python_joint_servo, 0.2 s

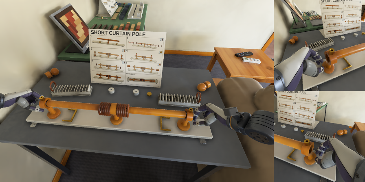R joints 36 78 -58 129 51 -34 72, 453 -206 66, 0 55 -83, 100 0 0, 10, tips 15 33 123, 23 59 125, 6 58 125, -10 40 65, -21 39 59. L joints 73 95 -97 94 140 -37 -24, 454 472 65, -1 -55 -84, -100 1 0, 12, tips 15 -33 124, 24 -59 125, 7 -60 125, -10 -40 66, -22 -40 59. Torso joints 627. Base. Camera 130 8 559, 69 7 -72, 10 -100 0
right.servo_j([0.628, 1.357, -1.010, 2.246, 0.884, -0.593, 1.252])
right.gripper.move(0.010)
right.move_thumb(0.015, 0.033, 0.123)
right.move_index(0.023, 0.059, 0.125)
right.move_middle(0.006, 0.058, 0.125)
right.move_ring(-0.010, 0.040, 0.065)
right.move_little(-0.021, 0.039, 0.059)
left.servo_j([1.273, 1.662, -1.687, 1.638, 2.452, -0.638, -0.425])
left.gripper.move(0.012)
left.move_thumb(0.015, -0.033, 0.124)
left.move_index(0.024, -0.059, 0.125)
left.move_middle(0.007, -0.060, 0.125)
left.move_ring(-0.010, -0.040, 0.066)
left.move_little(-0.022, -0.040, 0.059)
torso.move(0.627)
base.move(0.000, 0.000, 0.000)

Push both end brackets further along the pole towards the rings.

right.servo_j([0.572, 1.362, -1.032, 2.188, 0.916, -0.423, 1.245])
right.gripper.move(0.002)
right.move_thumb(0.016, 0.041, 0.121)
right.move_index(0.023, 0.056, 0.124)
right.move_middle(0.006, 0.055, 0.123)
right.move_ring(-0.010, 0.040, 0.062)
right.move_little(-0.021, 0.039, 0.056)
left.servo_j([1.265, 1.621, -1.755, 1.552, 2.705, -0.678, -0.609])
left.gripper.move(0.007)
left.move_thumb(0.015, -0.034, 0.124)
left.move_index(0.025, -0.059, 0.125)
left.move_middle(0.006, -0.060, 0.125)
left.move_ring(-0.010, -0.040, 0.067)
left.move_little(-0.021, -0.040, 0.060)
